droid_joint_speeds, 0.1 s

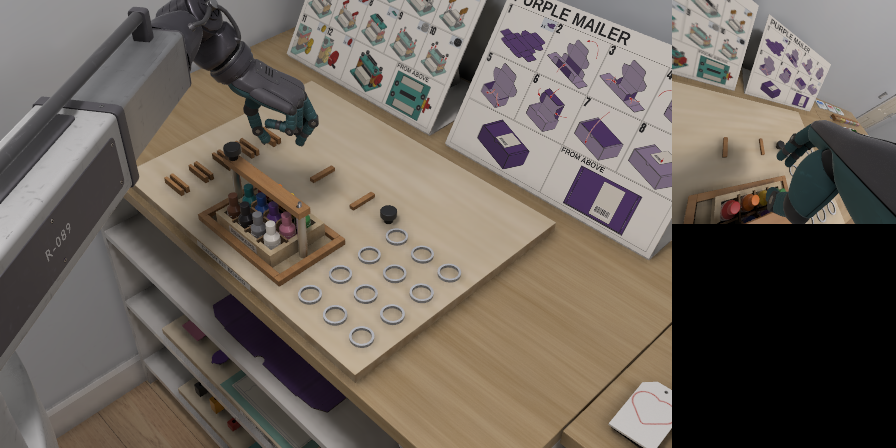R joints -52 88 163 -36 -80 79, 551 479 176, -1 1 -100, 92 -40 -1, 37, tips 15 22 122, 23 73 123, 6 73 123, -8 31 78, -19 32 70. Torso joints 696. Base. Camera 232 -449 868, 30 68 -67, 91 -42 -3

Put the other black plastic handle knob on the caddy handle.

[0.33, -0.07, -0.042, 0.15, 0.64, -0.81, 0.61, 0.000, 0.000, 0.000, 0.000, 0.000, 0.000, 0.000, 0.000, 0.000, 0.000, 0.000, 0.000, 0.000, 0.000, 0.000, 0.000, 0.000, 0.000, 0.00]
